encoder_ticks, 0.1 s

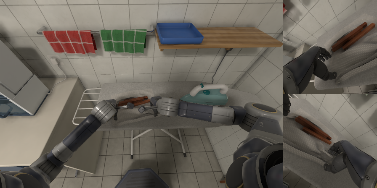R joints 45 66 -105 113 -153 74 -107, 453 -102 927, 0 0 -100, 100 9 0, 44, tips 15 18 124, 21 77 125, 4 77 125, -12 78 122, -27 77 109. L joints 46 33 -85 113 3 -93 56, 450 122 928, 1 0 -100, -98 -18 -1, 57, tips 15 -11 124, 21 -82 126, 4 -83 125, -13 -81 121, -28 -83 109. Torso joints 638. Base. Camera 109 -5 1494, 64 -4 -77, -7 -100 0
2555,2804,856,3333,307,2885,835,44,15,18,124,21,77,125,4,77,125,-12,78,122,-27,77,109,2574,2426,1083,3339,2085,994,2684,57,15,-11,124,21,-82,126,4,-83,125,-13,-81,121,-28,-83,109,638,0,0,2048

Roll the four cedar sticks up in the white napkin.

2531,2824,890,3300,345,2880,818,27,15,27,124,21,69,125,4,69,125,-12,67,122,-27,69,109,2538,2453,1134,3317,2115,990,2677,37,15,-21,124,21,-70,126,4,-71,125,-13,-69,121,-28,-72,109,638,0,0,2048
